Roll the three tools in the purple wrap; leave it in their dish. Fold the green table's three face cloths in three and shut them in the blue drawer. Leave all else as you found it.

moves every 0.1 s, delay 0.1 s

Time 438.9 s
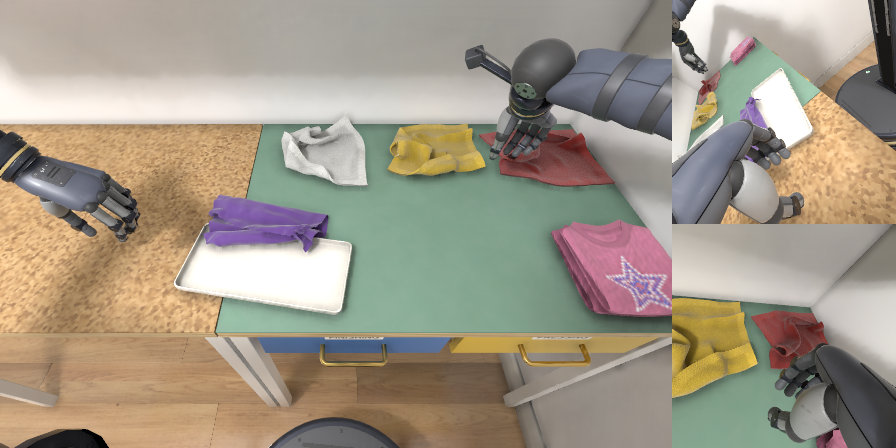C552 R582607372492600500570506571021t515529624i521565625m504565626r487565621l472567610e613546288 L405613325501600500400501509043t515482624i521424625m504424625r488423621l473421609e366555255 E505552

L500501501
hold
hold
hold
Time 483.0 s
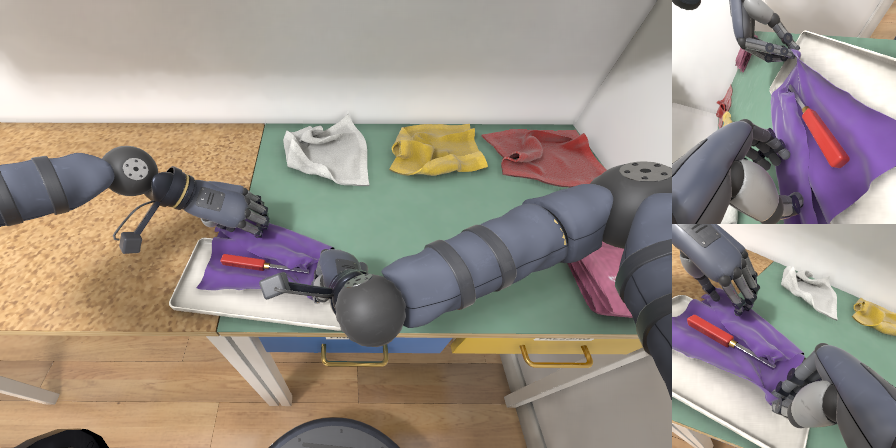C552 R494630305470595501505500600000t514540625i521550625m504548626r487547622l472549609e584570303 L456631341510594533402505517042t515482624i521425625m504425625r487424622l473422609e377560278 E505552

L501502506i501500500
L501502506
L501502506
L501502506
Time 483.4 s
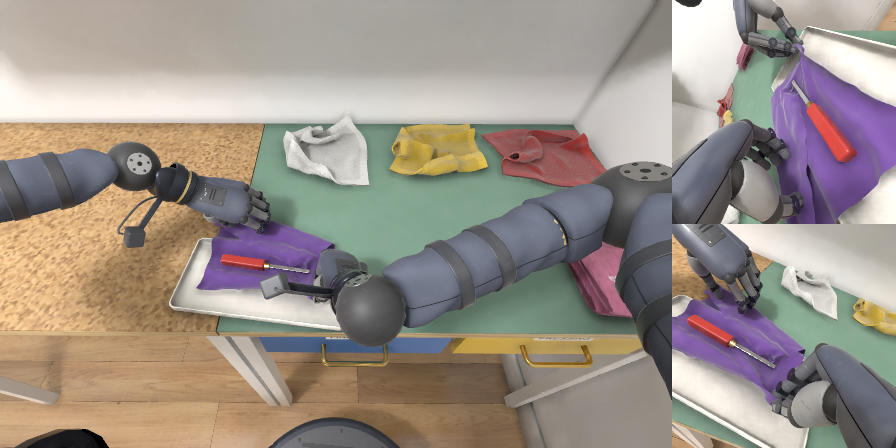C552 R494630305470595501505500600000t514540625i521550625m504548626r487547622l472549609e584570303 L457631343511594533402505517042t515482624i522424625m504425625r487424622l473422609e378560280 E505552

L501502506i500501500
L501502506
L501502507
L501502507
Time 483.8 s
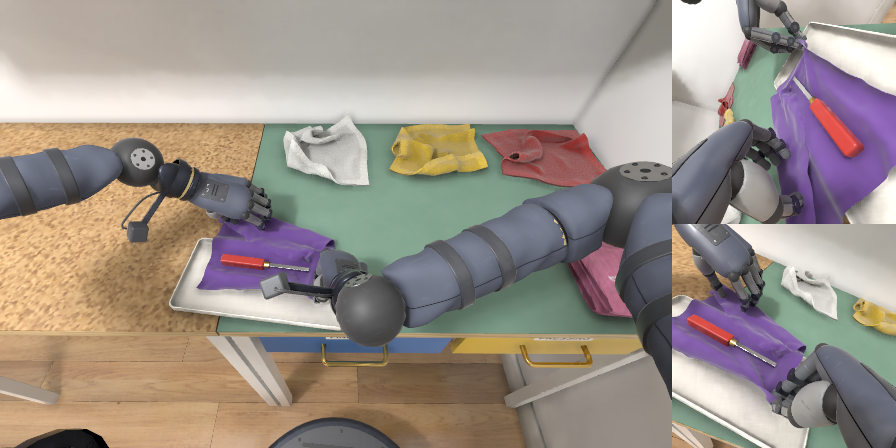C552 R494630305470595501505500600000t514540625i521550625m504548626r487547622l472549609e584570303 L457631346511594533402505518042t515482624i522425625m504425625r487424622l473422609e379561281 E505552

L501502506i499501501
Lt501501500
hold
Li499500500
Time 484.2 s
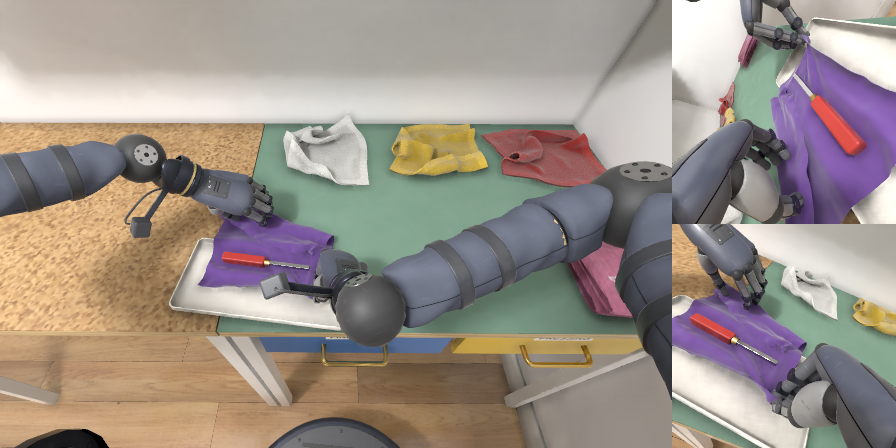C552 R494630305470595502505500600000t514540625i521550625m504548626r487547622l472549609e584570303 L457631347511594533402505518042t515482624i521425626m504425625r487424622l473422609e380561282 E505552

hold
Lt500499500
hold
Lt500498500i500503499m500502500r500502500l500501500
L498498501499501499500t500495499i501504499m500501500r500507500l500507500
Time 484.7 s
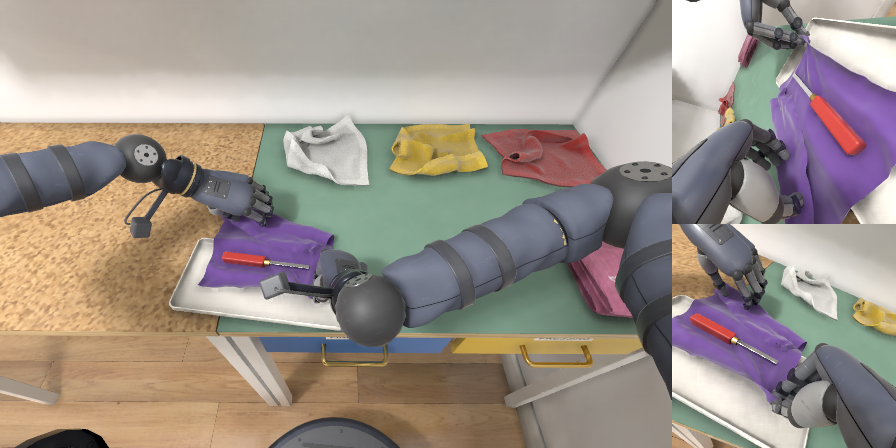C552 R494630305470595501505500600000t514540625i521550625m504548626r487547622l472549609e584570303 L457631347511594533402505518042t515482624i520425626m504425625r487424622l473422609e380561282 E505552

L496493501497501497500t501487498i500508499m500503500e499497499
L495491499496502495500t501481496i500510498m500505499r500505500l500505500
L493493497497502493500t499503501i500498501m500501500r501500500l500499500
L490497491497503491500r500496500l500496500
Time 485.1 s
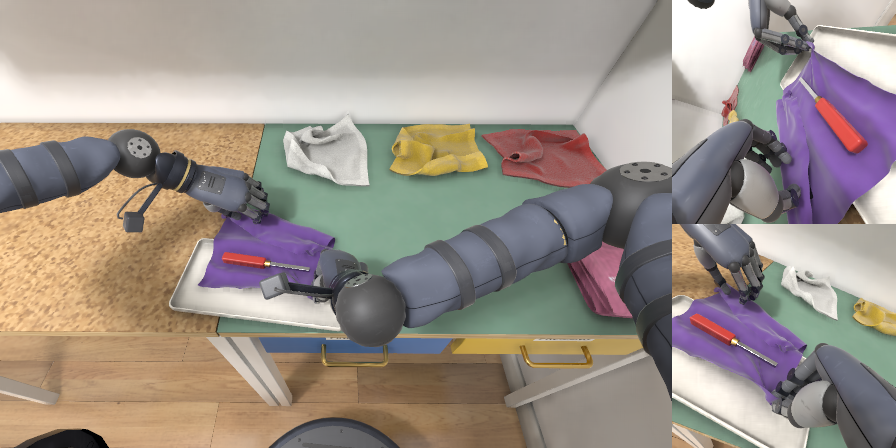C553 R494630305470595501505500600000t514540625i521550625m504548626r487547622l472549609e584570302 L456629346517594529403512520020t516467622i521435624m504429625r487431622l473429609e379562280 E505552

L486500486498504490500t499511502r500496500
L489502488499503492500i500498500
hold
L501500499
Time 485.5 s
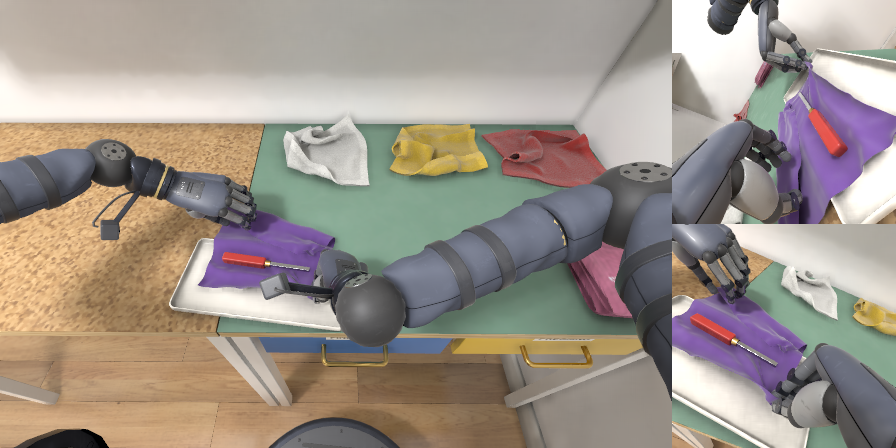C552 R494630305470595501505500600000t514540625i521550625m504548626r487547622l472549609e584570303 L452629342530592526406524523036t515479624i521428626m504427625r488427622l473425609e376564275 E505552

hold
hold
hold
L501504498500501497500
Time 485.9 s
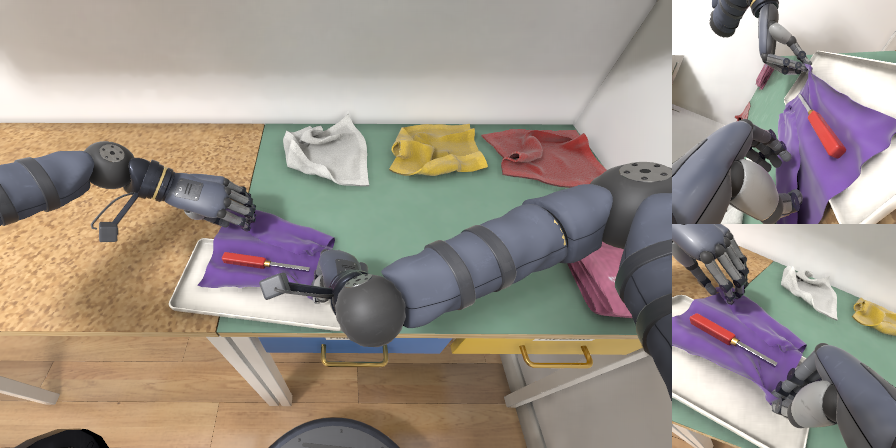C552 R494630305470595501505500600000t514540625i521550625m504548626r487547622l472549609e584570302 L452629342530592526406524523036t515479624i521428626m504427625r488427622l473425609e376564275 E505552

L502508497499501495500
L502509497499501495500
L503507498500501496500
L503506498
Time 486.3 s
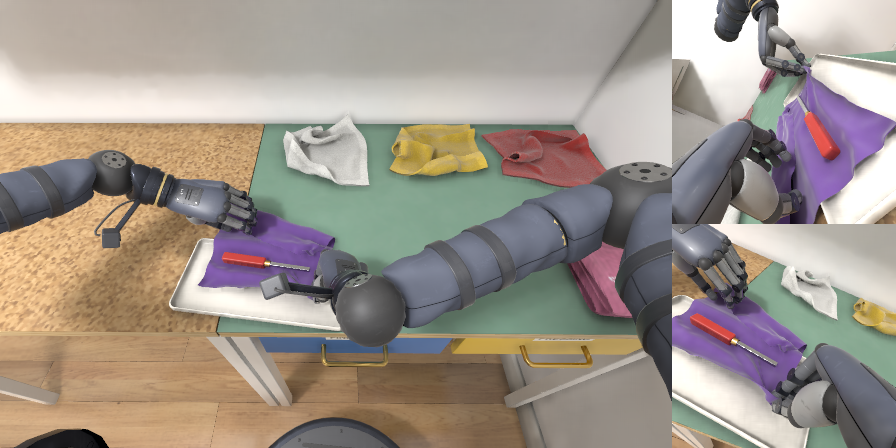C553 R494630305470595501505500600000t514540625i521550625m504548626r487547622l472549609e584570302 L453631341535590524408529524036t515479624i521428626m504427625r488427622l473425609e376567275 E505552

L503505499
L504503499
L505502499
L506501498
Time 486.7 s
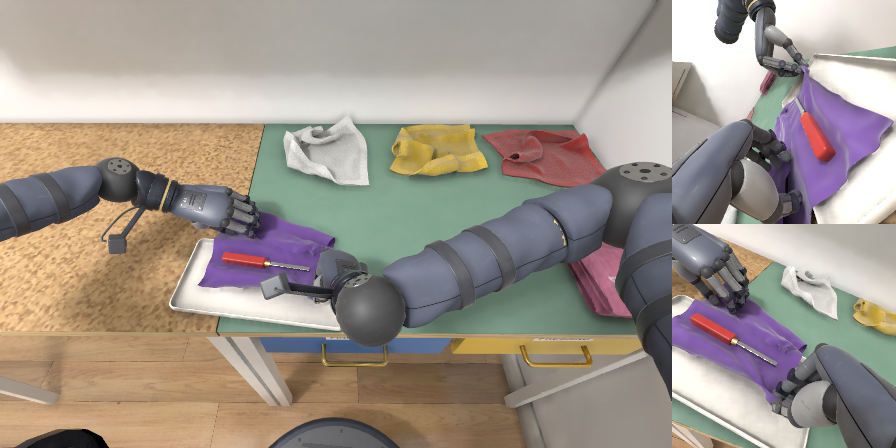C552 R494630305470595501505500600000t514540625i521550625m504548626r487547622l472549609e584570302 L455634340537590524408531525036t515479624i521428626m504427625r488427622l473425609e377568276 E505552

L507500498
L508500498
L509500499
L510500498
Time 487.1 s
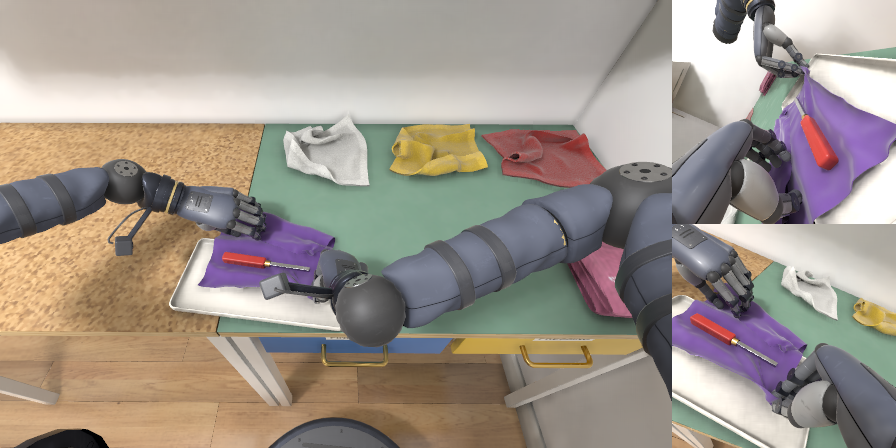C552 R494630305470595501505500600000t514540625i521550625m504548626r487547622l472549609e584570302 L458634340537590524408531525036t515479624i521428626m504427625r488427622l473425609e378569277 E505552

L509499498
L505499499
hold
hold
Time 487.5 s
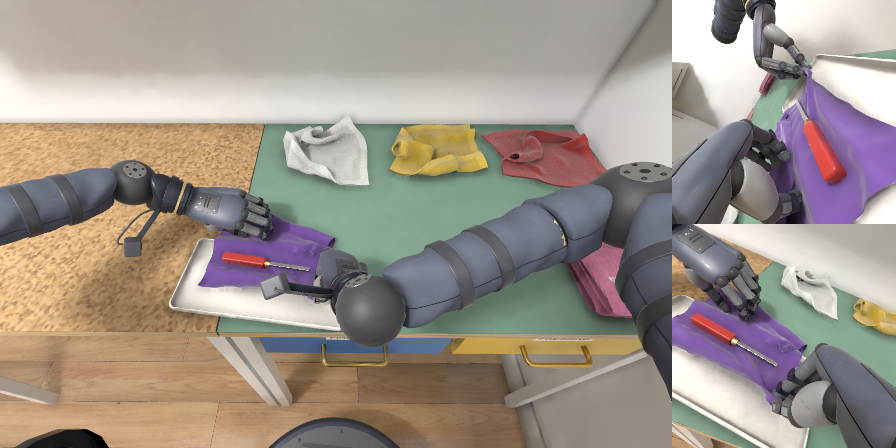C552 R494630305470595501505500600000t514540625i521550625m504548626r487547622l472549609e584570302 L461634339537590524408531525036t515479624i521428626m504427625r488427622l473425609e378569277 E505552

L504500500
L507500500499501499500
L508500499499501498500
L508500499
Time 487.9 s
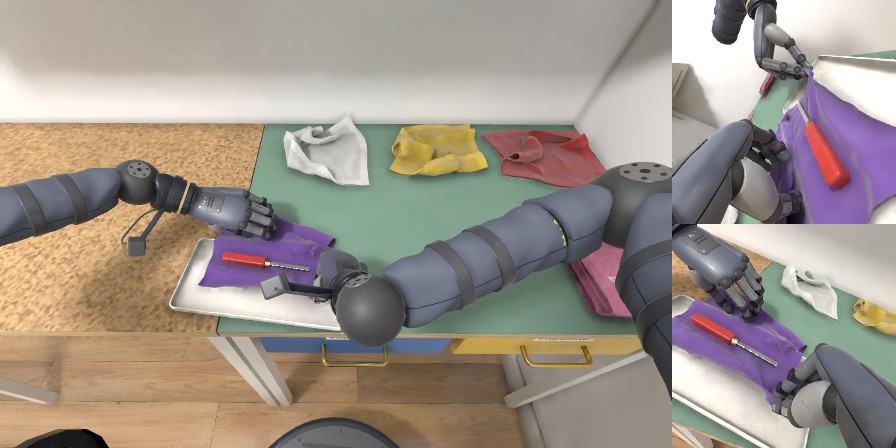C552 R494630305470595501505500600000t514540625i521550625m504548626r487547622l472549609e584570302 L463634339538589523409532525036t515479624i521428626m504427625r488427622l473425609e379570279 E505552

L508499499
L508499499
L507499499e502497504
L507499499
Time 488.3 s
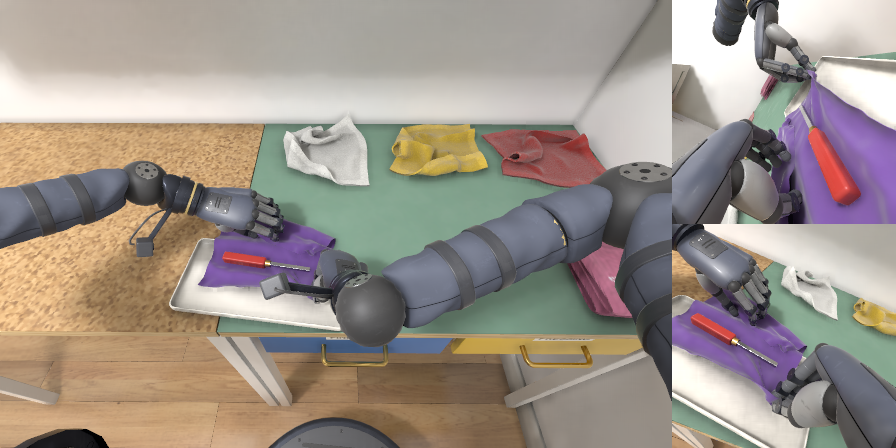C552 R494630305470595501505500600000t514540625i521550625m504548626r487547622l472549609e584570302 L466633339538589523409533525036t515479624i521428626m504427625r488427622l473425609e380569280 E505552

L506498500501499502500
L506497500501499504500
L506495500501498506500
L506495500501498506500
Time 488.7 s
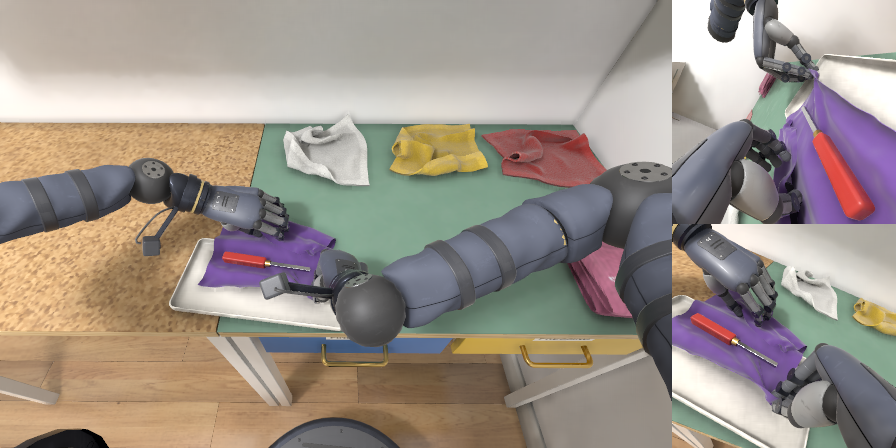C552 R494630305470595501505500600000t514540625i521550625m504548626r487547622l472549609e584570302 L469632339533591525407527524036t515479624i521428626m504427625r488427622l473425609e381567282 E505552

L504497499500499504500
L501499500
hold
hold
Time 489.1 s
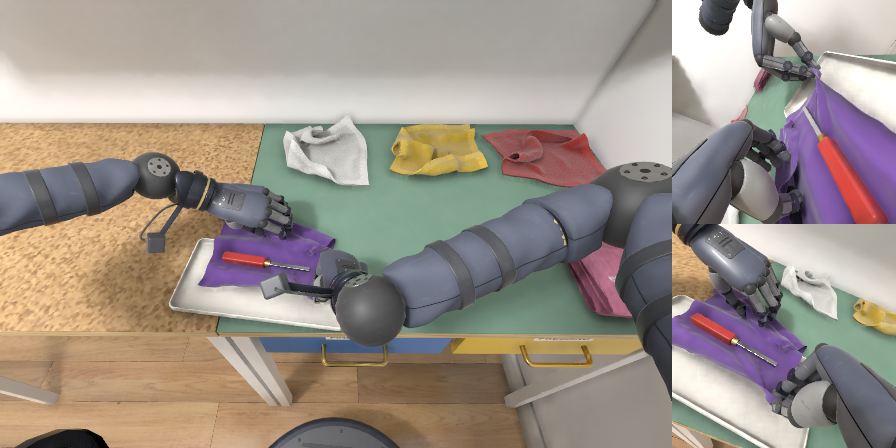C552 R494630305470595501505500600000t514540625i521550625m504548626r487547622l472549609e584570302 L470631339529592525406524523036t515479624i521428626m504427625r488427622l473425609e381565283 E505552

hold
Lt500499500i500501500m500501500r500501500
L500500500501499501500t500495500i500506500m500505500r500505500l500504500
L500499501501499503500
L501499501501499504500t500495500i500506500m500505500r500505500l500505500
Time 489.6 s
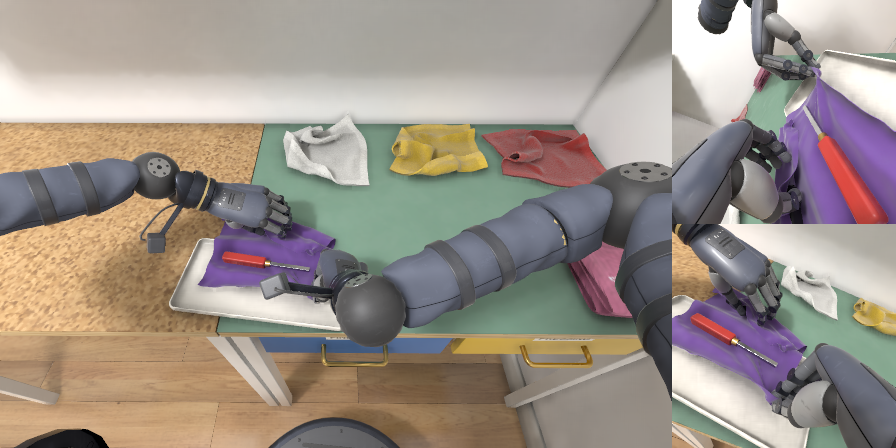C552 R494630305470595501505500600000t514540625i521550625m504548626r487547622l472549609e584570302 L469631339528592526405522522028t515475624i521432626m504431625r488431622l473428609e381564283 E505552

L501500501500499503500t500496500i500506500m500505500r500505500l500505500
L501499502500499503500t500496500i500506500m500505500r500505500l500505500
L500499502501499503500t500496500i500506500m500505500r500505500l500505500
L500500501501499502500t500496500i500506500m500505500r500505500l500506500
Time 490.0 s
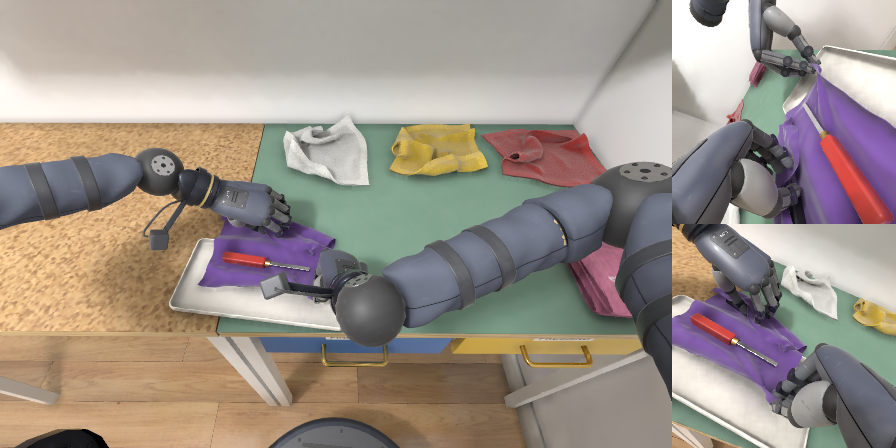C552 R494630305470595501505500600000t514540625i521550625m504548626r487547622l472549609e584570302 L470631340523593528404517521017t515470624i521440626m504437625r488437622l473434609e382563284 E505552

Lt500496500i500506500m500505500r500505500l500506500
Lt500496500i500506500m500505500r500505500l500506500
Lt500496500i500507499m500505500r500505500l500506500
Lt500495500i500507499m500505500r500505500l500506500
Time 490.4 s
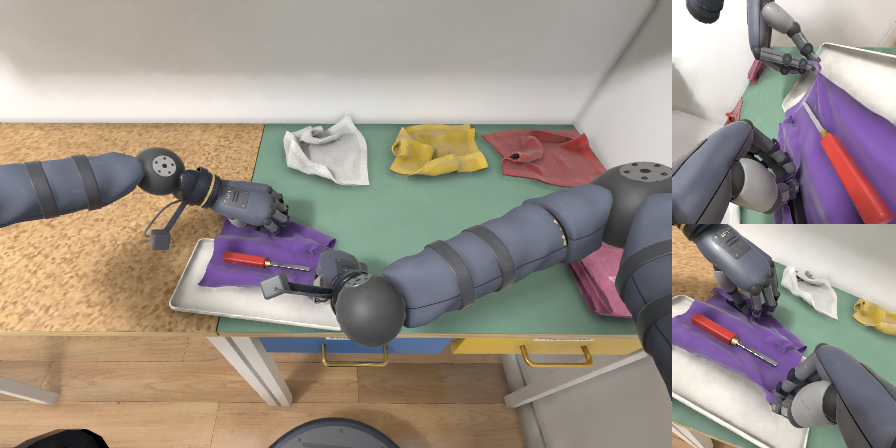C552 R494630305470595501505500600000t514540625i521550625m504548626r487547622l472549609e584570302 L469631340522594528404516521005t515465624i521447626m504444625r488443622l472442610e382562284 E505552

Lt500495500i500506499m500505500r500505500l500506500
Lt500495500m500505500r500505500l500506500
Lt500494500m500505500r500506500l500505500
Lt500492500m500505500
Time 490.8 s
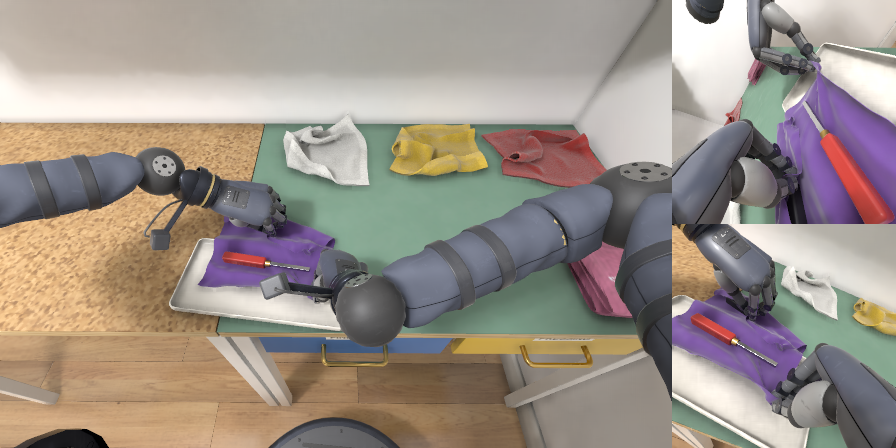C552 R494630305470595501505500600000t514540625i521550625m504548626r487547622l472549609e584570302 L470631340522594528404516521000t514462625i521450626m504450626r487450622l472449610e382562284 E505552

Lt500491499
Lt501492498
Lt502485494i499509496m501505497
Lt503475491i498514494m501507496
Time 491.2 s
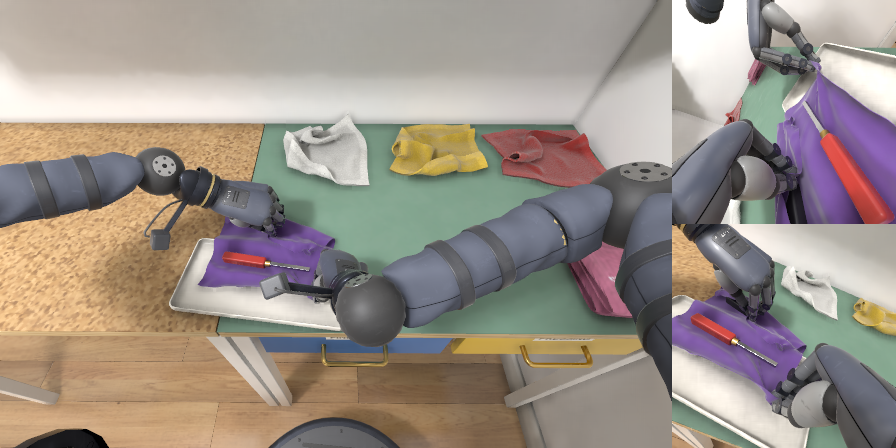C552 R494630305470595501505500600000t514540625i521550625m504548626r487547622l472549609e584570302 L470631340522594528404516521000t514461626i521449626m503451626r488453622l472451610e382562284 E505552

Lt503473490i498515494m501507496
hold
hold
hold
hold
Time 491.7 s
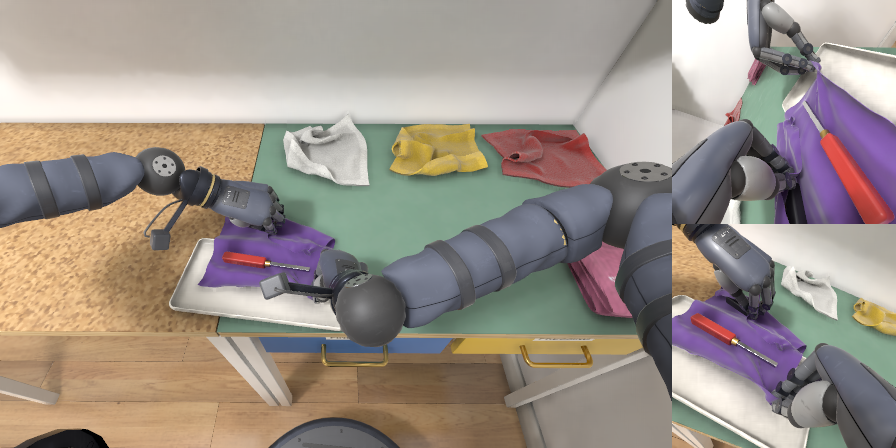C552 R494630305470595501505500600000t514540625i521550625m504548626r487547622l472549609e584570302 L469631340522594528404516521000t513460626i517449626m503451626r488453622l472451610e382562284 E505552

hold
L501496501496497504500
L502493502492493508500
L503492503491491510500e510477514
L502493504492491510500e512479514
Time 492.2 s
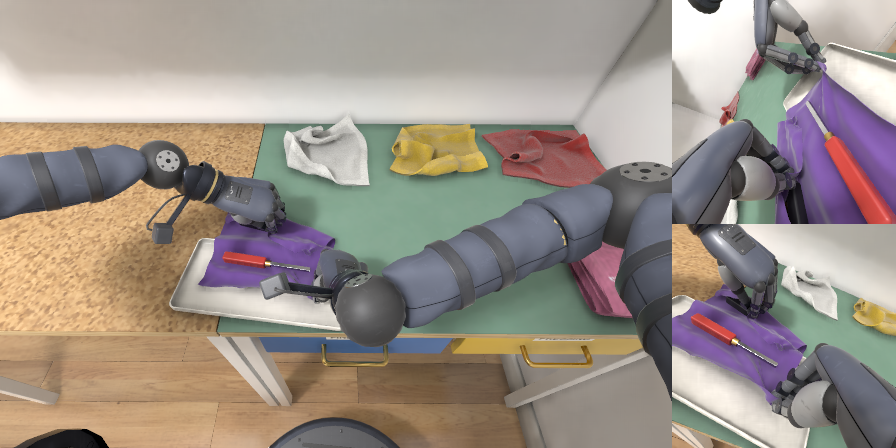C552 R494630305470595501505500600000t514540625i521550625m504548626r487547622l472549609e584570302 L470630340513597521401510513000t513460626i517449626m503451626r488453622l472451610e385557288 E505552

Re499499500 L501493505492491509500t504474490e513481513
L501493505491491509500
L501493506491492509500
L501494507492492509500
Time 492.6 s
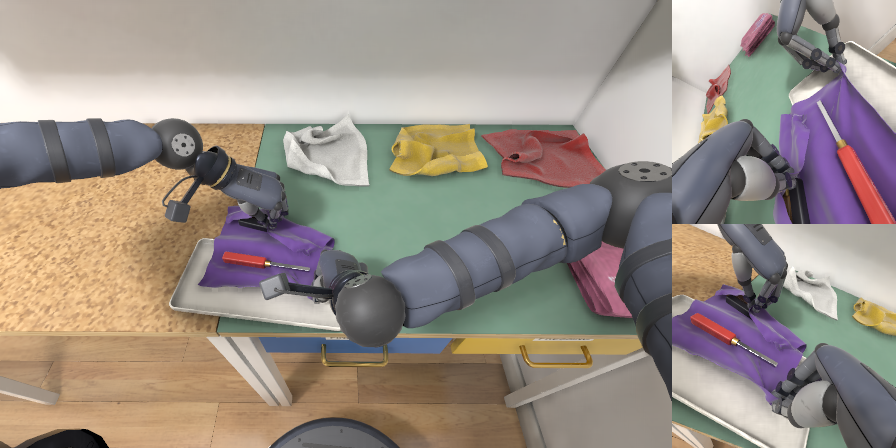C552 R494630305470595501505500600000t514540625i521550625m504548626r487547622l472549609e584570303 L470627342497600509400497499000t513460626i517448626m503451626r488453622l472451610e391549294 E505552

L501494507494490507500
L501494507496488504500
L500494507499487500500
L500493509501486497500
